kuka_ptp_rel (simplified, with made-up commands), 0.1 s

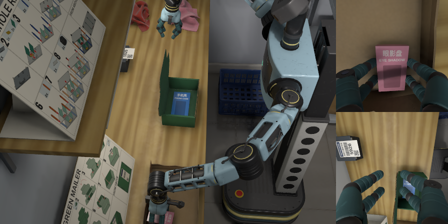R joints 123 44 -109 90 -73 89 46, 527 -219 1070, 13 -1 -99, -99 4 -13, 30, tips 19 -23 131, 19 23 131, -19 23 131, -19 -23 131. L joints 94 64 -119 64 98 -68 -99, 503 533 822, 1 8 -100, 13 99 8, 51, tips 19 34 131, 19 -33 131, -19 -34 131, -19 33 131. Torso joints 660. Base. Camera 372 1148 2235, 8 -62 -78, -100 -9 -3

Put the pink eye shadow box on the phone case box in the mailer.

R: PTP_REL {A1 0.02, A2 0.07, A3 0.00, A4 0.07, A5 -0.01, A6 0.00, A7 0.01}
R: GRIP(29.4)
L: PTP_REL {A1 1.15, A2 0.59, A3 0.20, A4 0.83, A5 -0.50, A6 -1.14, A7 0.25}
L: GRIP(35.9)
